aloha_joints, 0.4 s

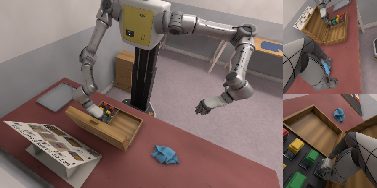R joints 37 14 -45 77 60 -64 -51, 609 28 77, 9 1 -100, -4 100 0, 15, tips 15 28 134, 17 71 136, 7 47 78, -11 44 69. L joints -47 87 24 107 125 -53 -73, 336 588 262, 0 -1 -100, -56 83 -1, 21, tips 14 -25 134, 17 -76 136, 7 -47 80, -11 -44 71. Torso joints 915. Base. Camera 930 428 847, -65 -26 -71, -46 88 10
[-0.815, 1.513, 0.427, 1.870, 2.175, -0.922, -1.267, 0.20, 0.014, -0.025, 0.134, 0.017, -0.076, 0.136, 0.007, -0.047, 0.080, -0.011, -0.044, 0.071, 0.647, 0.240, -0.780, 1.346, 1.047, -1.113, -0.886, 0.14, 0.015, 0.028, 0.134, 0.017, 0.071, 0.136, 0.007, 0.047, 0.078, -0.011, 0.044, 0.069, 0.915, 0.000, 0.000, 0.000]

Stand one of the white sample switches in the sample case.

[-0.816, 1.514, 0.428, 1.870, 2.175, -0.922, -1.267, 0.20, 0.014, -0.025, 0.134, 0.017, -0.076, 0.136, 0.007, -0.047, 0.080, -0.011, -0.044, 0.071, 0.641, 0.240, -0.781, 1.351, 1.035, -1.109, -0.872, 0.11, 0.015, 0.030, 0.133, 0.017, 0.069, 0.135, 0.007, 0.047, 0.078, -0.011, 0.044, 0.069, 0.915, 0.000, 0.000, 0.000]
